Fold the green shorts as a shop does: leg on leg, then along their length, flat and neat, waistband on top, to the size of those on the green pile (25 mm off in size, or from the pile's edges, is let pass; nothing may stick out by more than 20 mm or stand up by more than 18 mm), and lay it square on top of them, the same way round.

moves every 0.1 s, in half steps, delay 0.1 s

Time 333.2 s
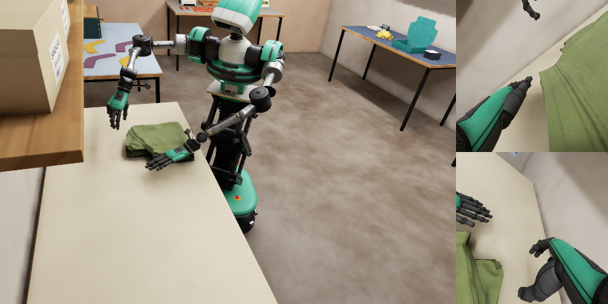C534 R390692576490599502480500402072t515503624i524590626m506590626r490540566l479539560e393637683 L445736551471594483582534546028t556396574i526359600m505347602r482355597l460377585e548662603

L498516501
L500510500
hold
hold
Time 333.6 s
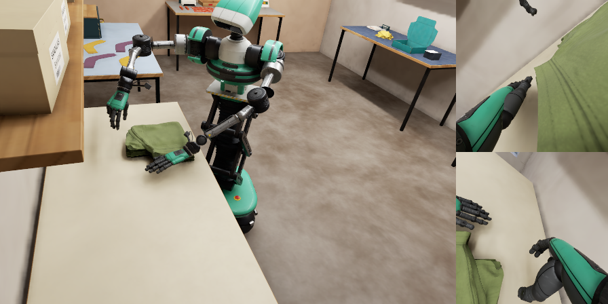C534 R390692576490599502480500402072t515503624i524590626m506590626r490540566l479539560e393637683 L445739551471594483582534546028t556396574i526359600m505347602r482355597l460377585e546664604

hold
L500500503
L501502504502498499500
L502502503502498496500
L502502503502498496500
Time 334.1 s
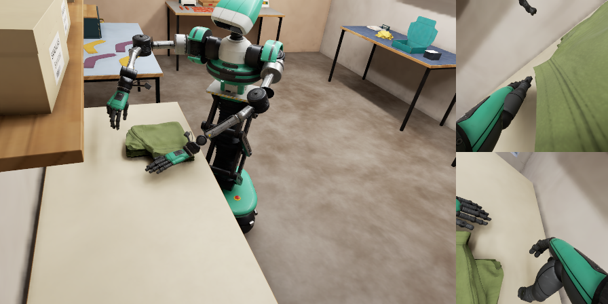C534 R390692576490599502480500402072t515503624i524590626m506590626r490540566l479539560e393637683 L445739551471594483582534547028t556396574i526359600m505347602r482355597l460377585e546664604

L502502503502496496500
L501502504502496496500
L501502504
L502500506502498499500
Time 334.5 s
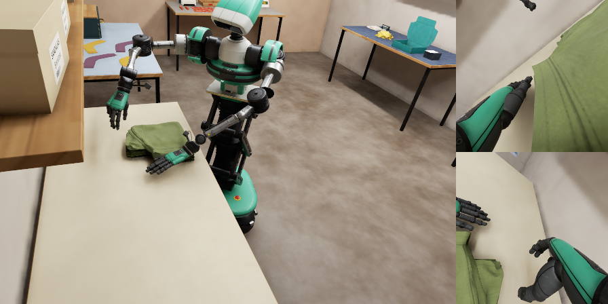C534 R390692576490599502480500402072t515503624i524590626m506590626r490540566l479539560e393637683 L446740552474595484582530549028t556396574i526359600m505347602r482355597l460377585e546664604

L502500506
L499500506
L500502507
L500500507
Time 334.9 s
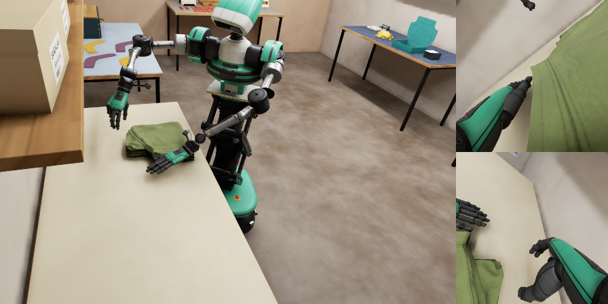C534 R390692576490599502480500402072t515503624i524590626m506590626r490540566l479539560e393637683 L446740553475596485581529550028t556396574i526359600m505347602r482355597l460377585e547665604

L499498506
L498498507
L498500507
L498500507
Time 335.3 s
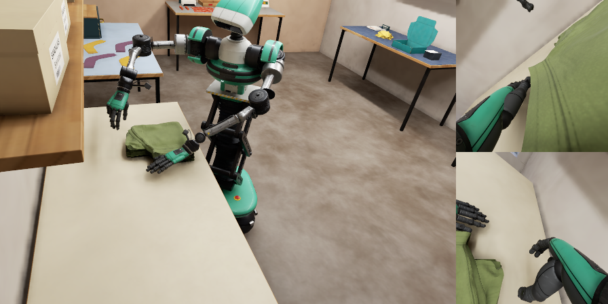C534 R390692576490599502480500402072t515503624i524590626m506590626r490540566l479539560e393637683 L445740554475596485581529550028t556396574i526359600m505347602r482355597l460377585e548666605

L498500507
L498500504
L498500504
hold
